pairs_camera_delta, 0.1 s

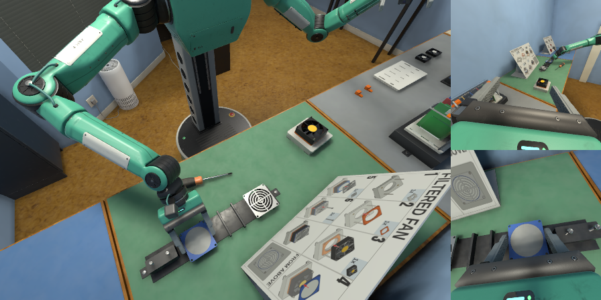R -76 242 562, 38 89 24, -86 44 -26, 79. L 568 -461 657, -43 84 -33, -84 -24 48, 110. Base. Camera 630, -4 -56 -83

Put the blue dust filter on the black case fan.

R: position x=+0 y=-5 z=-7 grip=-4 | L: position x=+0 y=+0 z=+0 rotation rx=+0.0 ry=+0.0 rz=+0.0 | base forward=+0 left=+0 turn_left=+0.0
